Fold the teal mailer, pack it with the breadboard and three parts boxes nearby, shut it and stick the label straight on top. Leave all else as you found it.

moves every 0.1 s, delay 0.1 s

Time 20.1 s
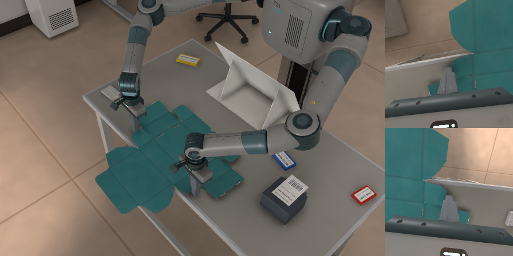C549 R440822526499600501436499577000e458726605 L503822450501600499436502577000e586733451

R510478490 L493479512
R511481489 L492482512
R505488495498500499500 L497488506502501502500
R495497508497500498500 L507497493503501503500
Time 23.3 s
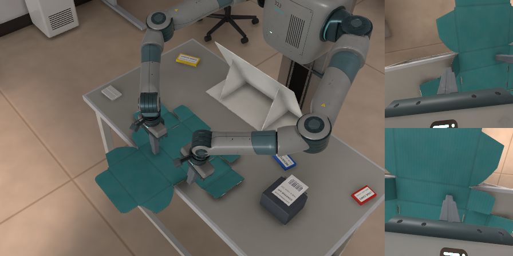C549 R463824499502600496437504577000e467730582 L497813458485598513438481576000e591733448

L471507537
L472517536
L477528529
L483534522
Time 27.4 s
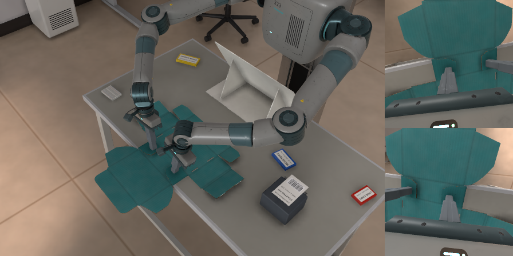C549 R460822502511598482437521575000e462732595 L483822475484598513438480576000e576739460

L507486493
L515470483
L526465468
R501503501499500501500 L537472457500500500500
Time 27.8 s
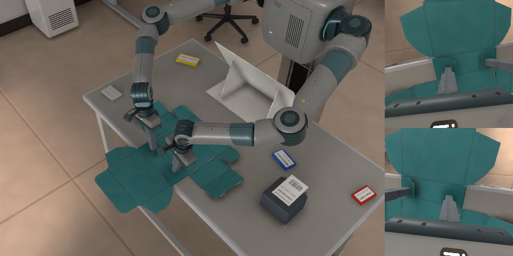C549 R460822502511598482437521575000e462732595 L484819473484598513438480576000e578737457

R495487507 L548483455497500497500
R488471515 L557490457494500494500
R476465529 L564494465492500493500
R472470541 L568498473493500493500e545487477
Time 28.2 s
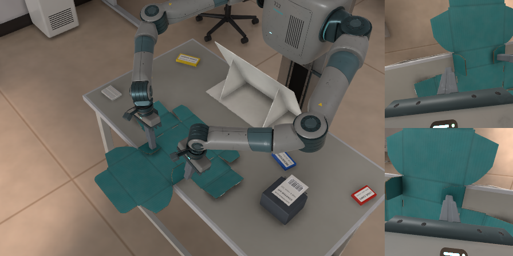C549 R459820503511598482437521575000e461730598 L498812459487599511437483576000e591732448

R486482549502500501500 L571504480495500494500
R507488548505500502500 L571510485
R531495537507500503500 L571513486499500496500
R547502522508500503500e499492500 L567516488
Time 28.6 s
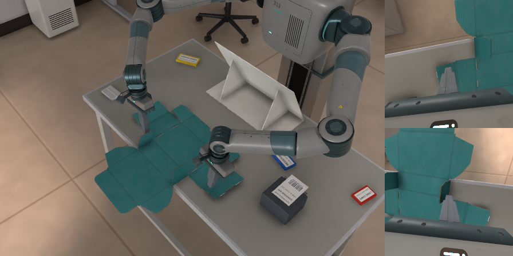C549 R453812517509598483437519575000e456725611 L520813451493600504436492577000e609729440

R555510504507500503500 L550525495500500497500
R557516491507500503500 L529532502
R557521483506500503500 L511527505
R553525482505500502500
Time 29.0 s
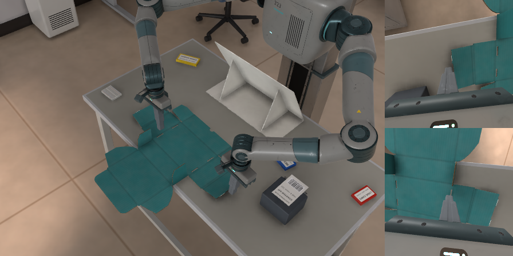C549 R469814521505599491437511577000e456723609 L538820449495600503436494577000e623731437

R538527487
R522528494502500501500
R509521499 L498499505500500501500
R503512500 L495498508501500501500
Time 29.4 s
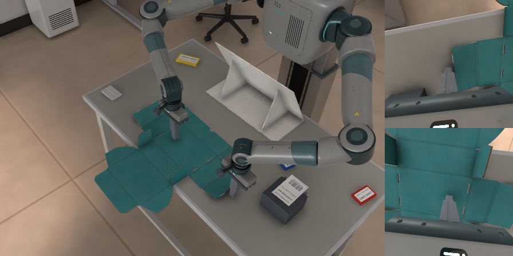C549 R483823516503600496436505577000e460728598 L538824450496600504436495577000e622733438

L495499508
L497498505501500501500
L496492504503500503500
L495484507505500506500
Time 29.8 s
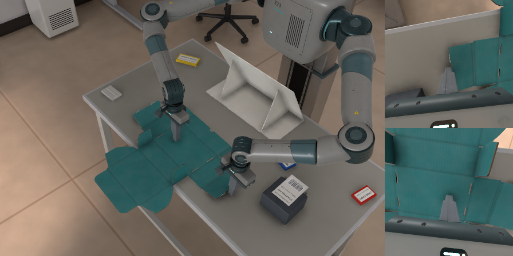C549 R483824516502600496436505577000e461729596 L537824452495600504436494577000e622733438

L491475511508501509500
L488468515510501511500
L485464519509501510500
L483461521
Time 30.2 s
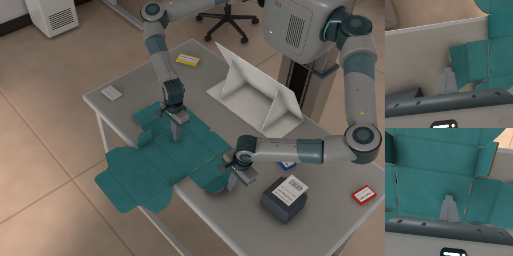C549 R483824516502600496436504577000e461729596 L535818454487598511437483576000e626732437

L481462524502500502500
L480464526498500497500
L478467528494500494500
L477470529492500492500
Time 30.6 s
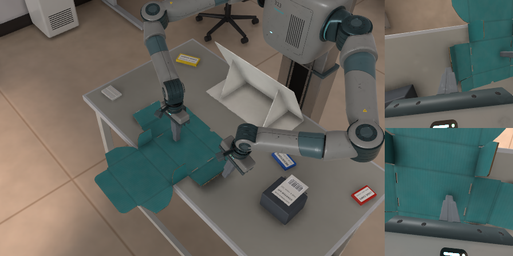C549 R483824516502600496436504577000e461729596 L529804462484598515438478576000e621727437

L475474530492500492500e446479511
L474478532493500492500
L473482533493499493500
L473483533494499494500
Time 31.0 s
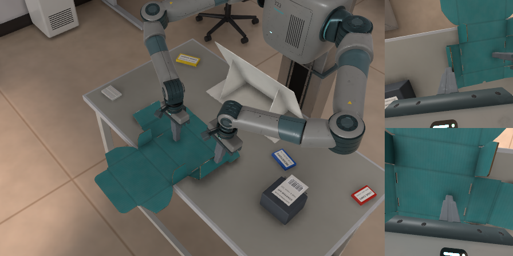C549 R483824516502600496436504577000e461729596 L522797470492599507437489577000e608722439

L480476524
L489469514498500498500
L496473505
hold
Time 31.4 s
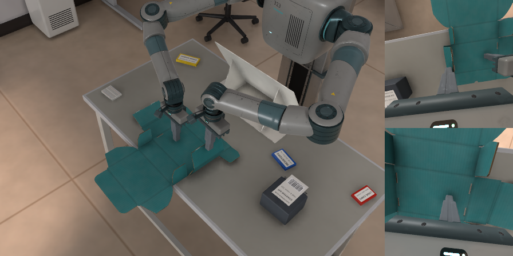C549 R483824516503600496436505577000e461729596 L515790479497600502436496577000e595717444

hold
hold
hold
hold
hold
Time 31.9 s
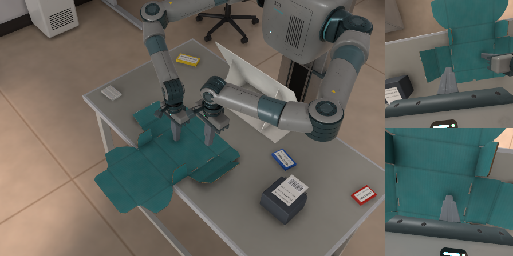C549 R483824516503600496436505577000e461729596 L514786479497600502436497577000e594714444

hold
L500500499
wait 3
L496510505
R500504501 L492521510
R495488506 L488530515
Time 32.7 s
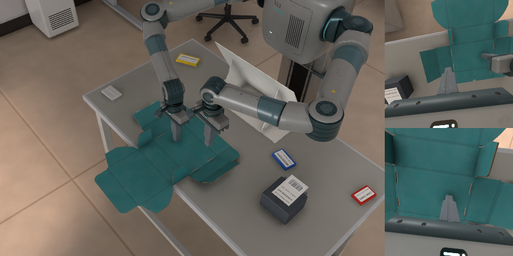C549 R483824516503600496436505577000e461729596 L514786479497600502436497577000e594715444

R488471514 L487533517
R476467528 L487532517
R468474540 L488532519501500501500
R462489550e488489549 L487531519
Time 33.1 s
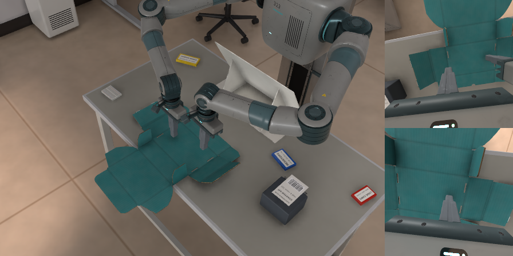C549 R480818519503600496436505577000e458725602 L510797483498600502436497577000e589721447

R459497552e490491553 L487533518
R458501553 L486533516
R458502553500500500500 L487534516
R458502553 L488532515
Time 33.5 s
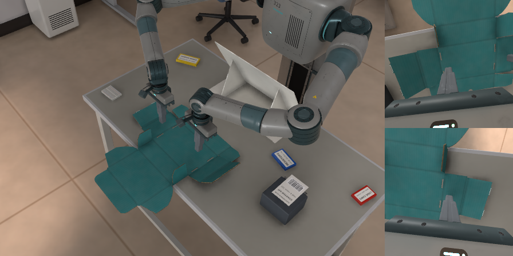C549 R466816536503600495436505577000e455722619 L505807489497600503436496577000e584728451

R458502554 L489531515
R459502553 L492528511
R461505550 L494527509
R473516535 L497524504
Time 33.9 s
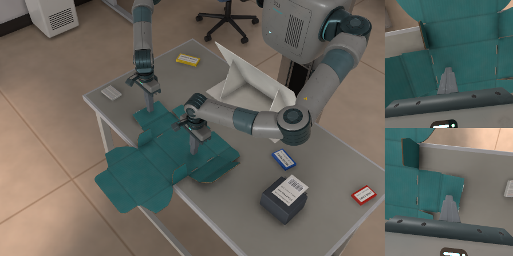C549 R452817553503600495436506577000e454721636 L501818494497600503436496577000e579734456

R487525517e502510506 L500521502
R500522501499500500500e501511495 L501514501501500501500
R506513493e500506492
R506505494499500500500
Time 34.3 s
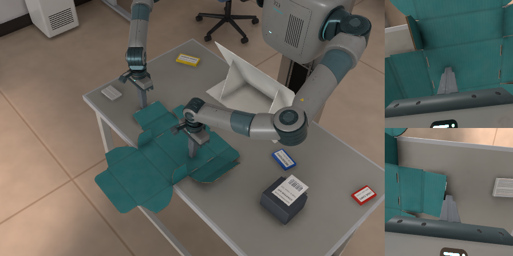C549 R445823561503600495436506577000e455723642 L500824495497600503436495577000e578737458

R504500495499500500500
R504492495496500498500 L501508500
R507483492493500496500
R510474488490500494500
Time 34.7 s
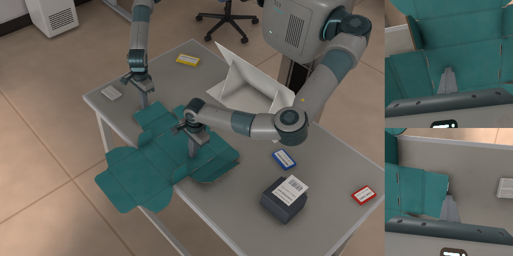C549 R447823560504600492436509577000e455723643 L500824495497600504436495577000e578738458

R513468484488499493500
R516463480489499493500
R518461478492500495500
R520461476498500499500
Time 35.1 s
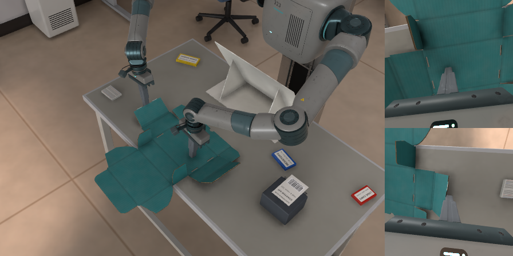C549 R450815556511598482437521575000e455722647 L500824495497600504436495577000e578738458

R521464474503500502500
R523467472507500504500
R524470471509500506500e495480455
R526473469509500506500e496478450
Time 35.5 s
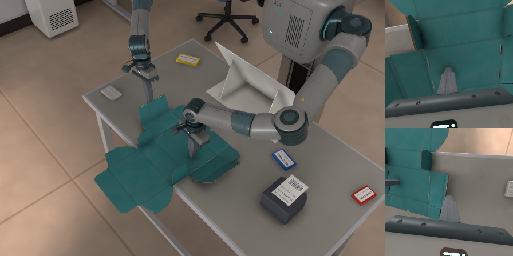C549 R456803549510598483437520575000e454717642 L500824495497600504436495577000e578738458

R527477467509500506500
R528481466508500505500
R527483466507500504500
R520476475
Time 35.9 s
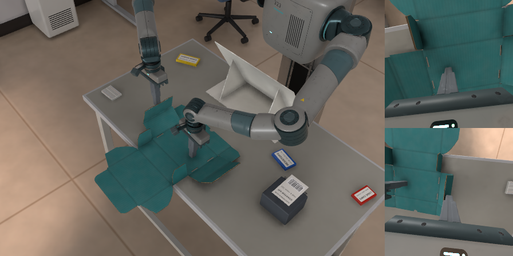C549 R464796539504600493436508576000e453711626 L500824495497600504436495577000e578738458

R512468486
R505472495
hold
hold
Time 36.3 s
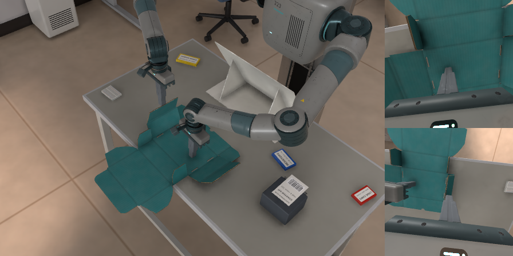C549 R469787533502600496436504577000e454706618 L500824495497600504436495577000e578738458

hold
hold
R513510499
R526521498 L503505500
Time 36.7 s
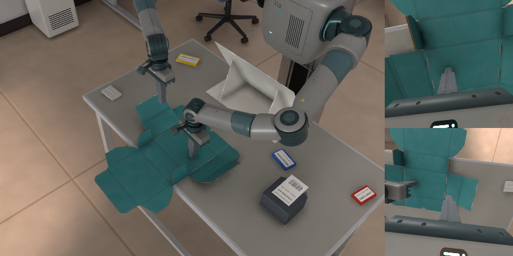C549 R469786533502600496436504577000e454705618 L500824495497600504436495577000e578738458

R537530498 L512489502
R541532498 L524472504
R543532499500500499500 L542469506
R544531500e503517483 L557476507
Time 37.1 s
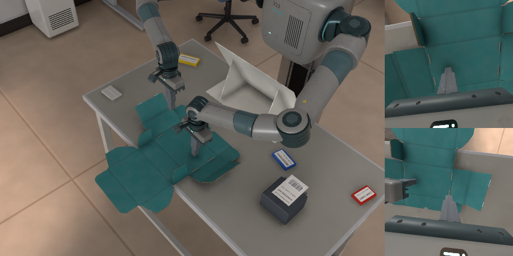C549 R480795532502600497436504577000e454710614 L504820496496600504436495577000e580736456

R543532500499500499500 L568489508
R540535500 L571496505
R536538501 L568500493
R533539502 L562502479500500499500e556495475
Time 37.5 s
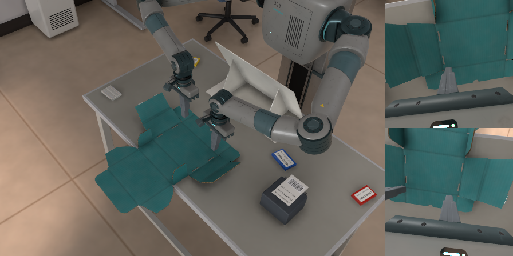C549 R493806532503600496436505577000e456716609 L524816498495600504436494577000e593734447

R528539503 L556503463e559493477
R524538503 L548506456e558493480
R516535504 L533516466e541502489
R509530503 L517526482500500500500e520512498
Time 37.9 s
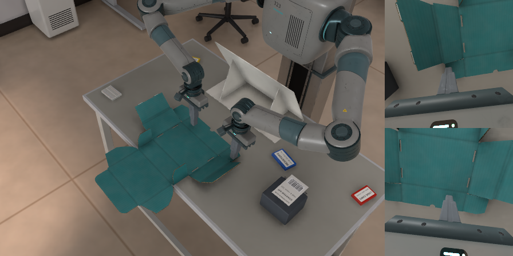C549 R502819533503600496436505577000e458725605 L542817486496600504436495577000e612732440

R503520502 L503525497e504513502
L496515505501500501500
L495506506
L497501504501500501500
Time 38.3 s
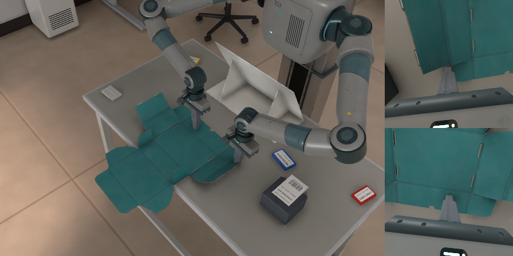C549 R504824533503600496436505577000e459729604 L544824485495600505436493577000e617735440

L497492504502500503500
R500507501 L494483507504500506500
L490474513506500508500
L485470519508500508500
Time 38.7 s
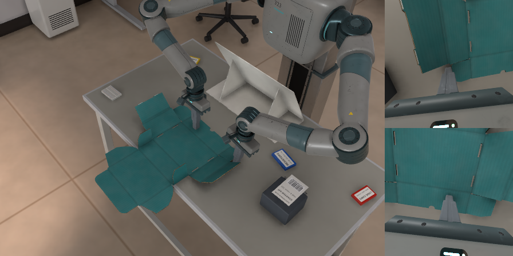C549 R504824533503600496436505577000e459729603 L543822486492599507436489576000e618735439

L480471526506500507500
L476475531
L472485535502501502500
L470495537
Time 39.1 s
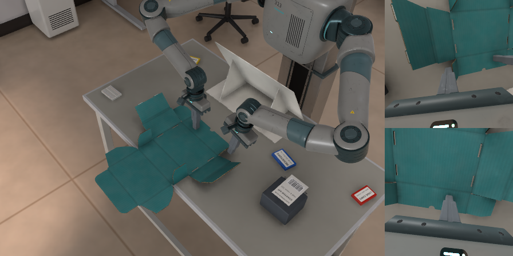C549 R504824533503600496436505577000e459729603 L536813493485598513437480576000e618733439

L470507537
L472517536500500501500
L477528529e468520518
L483534522
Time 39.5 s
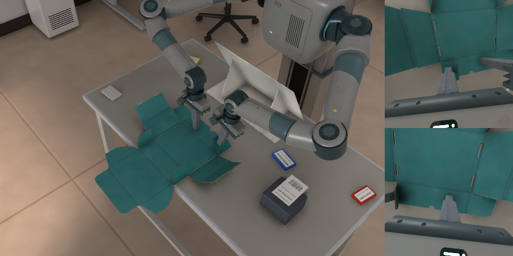C549 R504824533503600496436505577000e459729603 L527816505485598513438480576000e604736443

L490527513
hold
L499506503
R500507501
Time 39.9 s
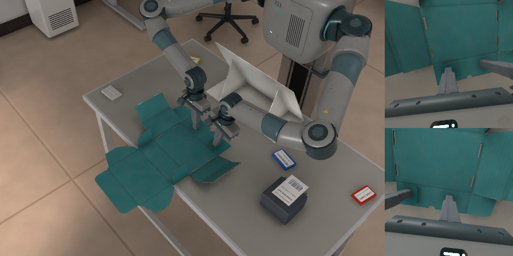C549 R504824533503600496436505577000e459729603 L524822509484598513438480576000e598741447

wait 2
R494489508
R487473517
R475471531
R467479542
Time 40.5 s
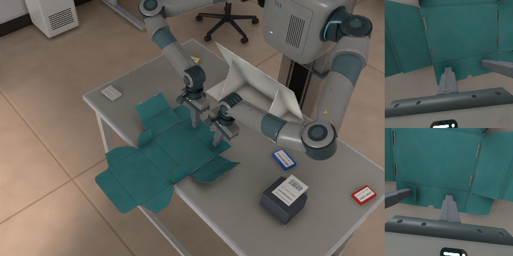C549 R502822535503600496436505577000e458727606 L523822509485598513438480576000e598741447

R461492550
R458498553
R458501553500500500500e497490565
R460504550
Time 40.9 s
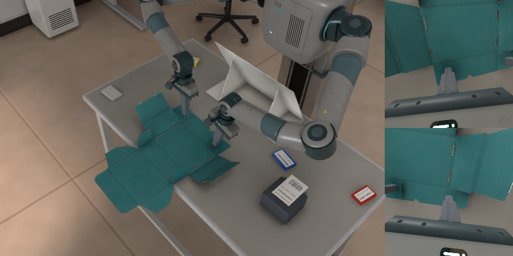C549 R490817549503600495436505577000e454722625 L523822509484598513438480576000e598741447

R473515535
R487525518
R499524503499500500500
R504515495
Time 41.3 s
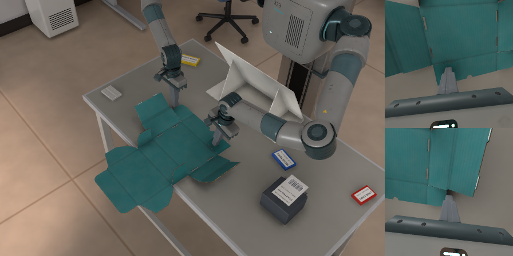C549 R480821562503600495436506577000e454722640 L523822509484598513438480576000e598741447

R505505494
R504500496498500499500
R505492495496500498500
R508484492494500496500
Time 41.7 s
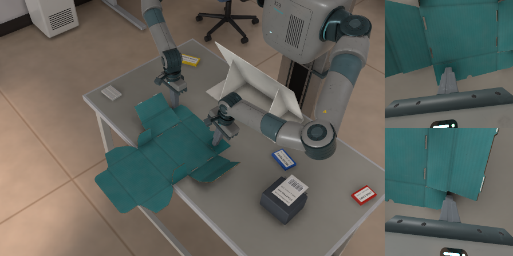C549 R480824561503600494436507577000e455724640 L523822509484598513438480576000e598741447

R512475486491500495500
R517470480490500494500
R523471474491500495500e499492495
R527476469
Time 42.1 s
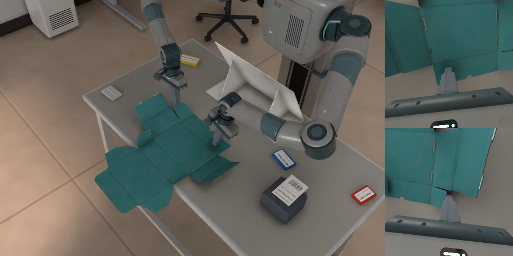C549 R482818558508599487437515576000e455722643 L523822509485598513438480576000e598741447

R529486465
R530496463
R531507464
R530517465
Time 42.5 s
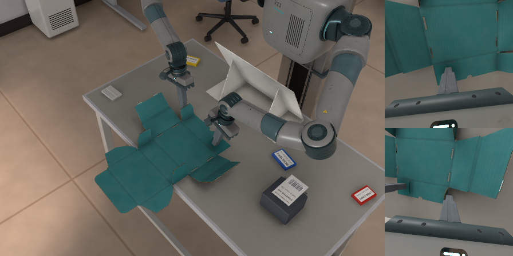C549 R491812547511598482437520575000e454721635 L523822509484598513438480576000e598741447

R525527471
R518533479499500500500e506523469
R511527488
L502503500
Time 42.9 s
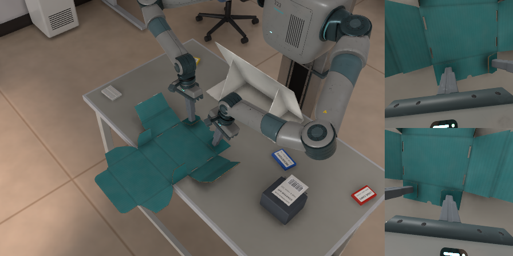C549 R500820538511598482437520575000e455728621 L523822509484598513438480576000e598741447

L507487493
L515470483
L527465468
L535470459499500501519
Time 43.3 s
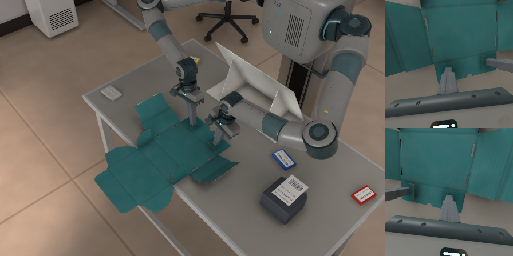C549 R500822537511598482437521575000e456729620 L524819508484598513438480576000e600739446

L530470465493499502500
R501503500 L520467478486499504530
R495487508 L509470495481498506500
R487471518 L504480506479498509508
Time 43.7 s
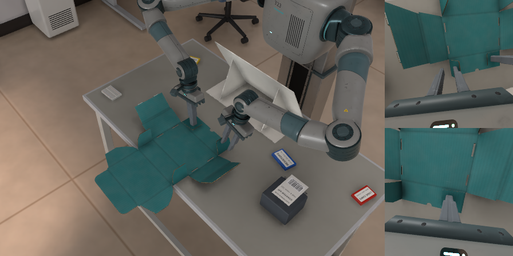C549 R501822536510598482437520575000e456729619 L534809496482598507438483577030e612731440

R476466530 L502491513479498511500
R471471539500501500511 L502499518479498513508
R473476536503505500500 L502505520479497514500
R480475526506510501513 L501507520481497514500
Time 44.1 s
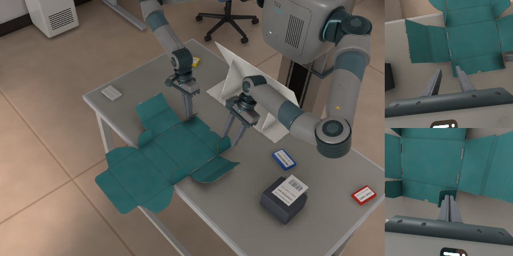C549 R494814544510598482437521575011e454723630 L535804499471594484437495578046e604731442

R489470514509515501500e498477498 L501504515486498511500
R495468507511517501500e498477485 L501502508
R499475502508513501500e498481486 L502500503497500503500
L502500501e498499500
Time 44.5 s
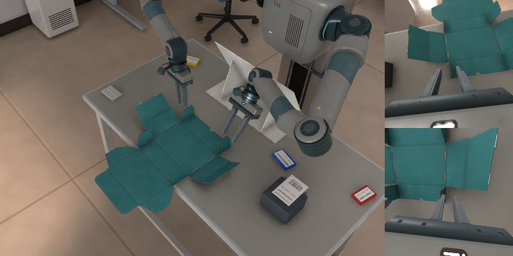C549 R489805550508599488448514584024e453717634 L535806504461586467436500577046e594739449

hold
hold
R501499501
hold
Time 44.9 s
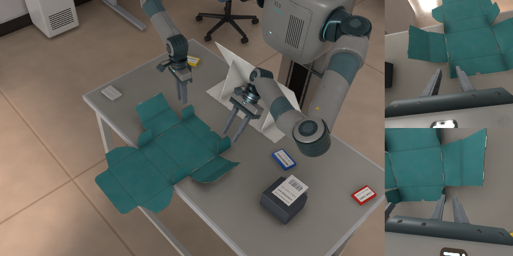C549 R489802550506599491454511588024e453714632 L535806504460585466436500577046e593739449

hold
hold
R502499500
L502500500
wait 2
R498498493502506501513 L496510496
R494496487503513501525 L491521492
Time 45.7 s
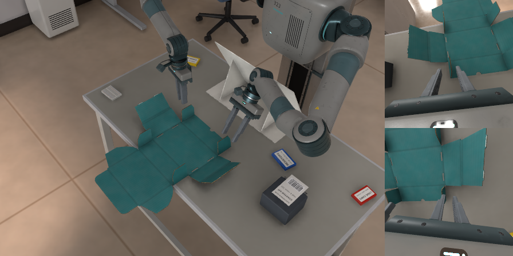C549 R489802550506599491454511588024e453714632 L535806504460585466436500577046e593739449

R491494482504518502500 L487531488
R489493480504519502513 L487532487500500500460
R489493480504520502500 L491523490500500501460
R489492480504520502513 L496512495500500501462
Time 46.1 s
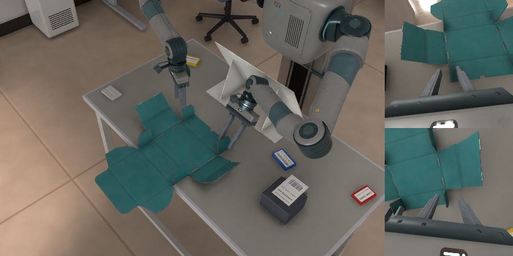C549 R486800546504600494469507595062e453713626 L532815501460585466436500577038e595742449

R490492481504520503500
R490493481504519503500
R493495486503513502500
L500502500500500500500
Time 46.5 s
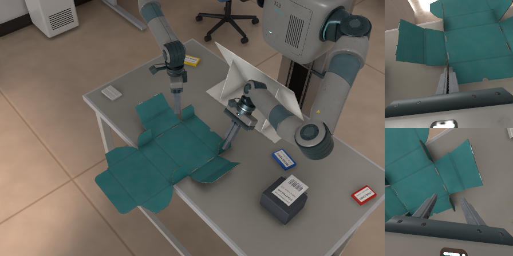C549 R483798539501600499491501600075e454712618 L531817500460585466436500577002e596743449

hold
hold
hold
hold
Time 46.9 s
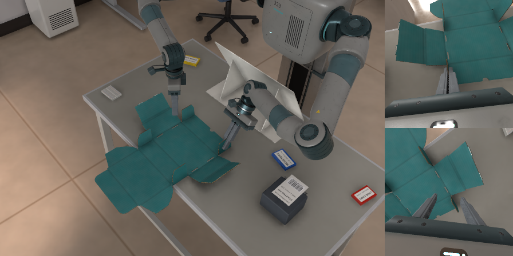C549 R482798537500600500496500600075e454711615 L531817500460585466436500577002e596743449

hold
hold
hold
R500500501
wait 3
R499500499500506500500 L499501498505500494500
R498500498500511500503 L497499497509500489500
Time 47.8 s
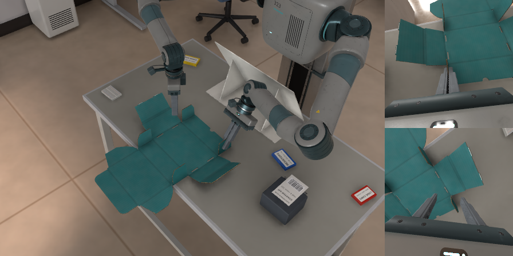C549 R481798537500600500497500600075e454711615 L530817500460585466436500577002e596743449

R497500497500514500500 L496498496513500484500
R497500496500515500500 L496498496515500482500
R496500495500516500500 L496498496516500481500
R496500495500516500503 L496499496516500481500
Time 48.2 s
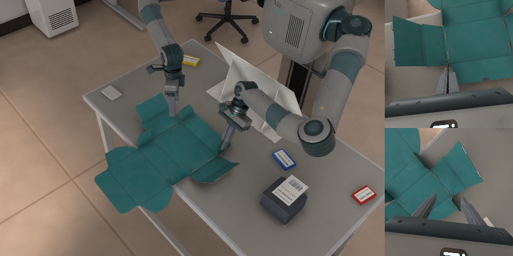C549 R480798536500600500512500599078e454712615 L529816499475594478436501577002e596737447

R496500496500516500500e501498494 L496499496516499481500
R497500496500516500500e501499494 L496500496516499481500
R497500496500516500500 L495500496516499481500
R498501496500516500500 L495501496515499482500
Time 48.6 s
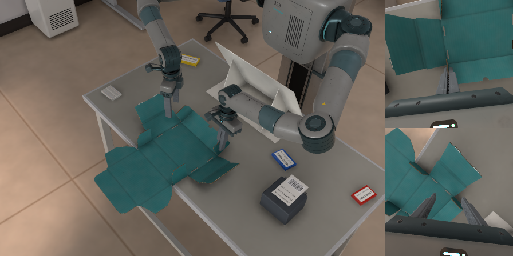C549 R479798535500600501532499595081e455712614 L527815497498600498436500577002e594731446

R497501496500516500500 L495501496515500482500
R497501496500516500504 L495502496514500482500
R497500496500516500500 L495502496514500482500
R497500496501515500500 L495503496514499483500
